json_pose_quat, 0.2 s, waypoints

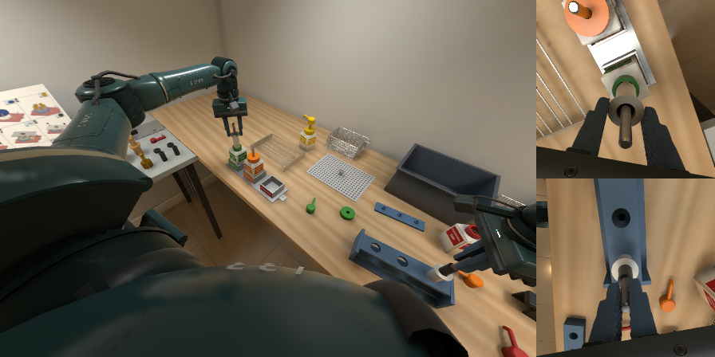R 420 -219 158, 0 0 -100, 99 15 0, 9. L 517 476 167, 0 -1 -100, -65 76 -1, 35. Base. Camera 95 44 539, 57 38 -73, 55 -83 0
{"right": {"position": [0.420, -0.219, 0.158], "rotation": [0.000, 0.652, 0.758, 0.000], "gripper": 0.009}, "left": {"position": [0.517, 0.476, 0.167], "rotation": [0.001, 0.345, -0.939, 0.007], "gripper": 0.035}, "base": [0.000, 0.000, 0.000]}

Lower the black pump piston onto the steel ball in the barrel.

{"right": {"position": [0.420, -0.219, 0.142], "gripper": 0.008}, "left": {"position": [0.517, 0.476, 0.153], "gripper": 0.032}}
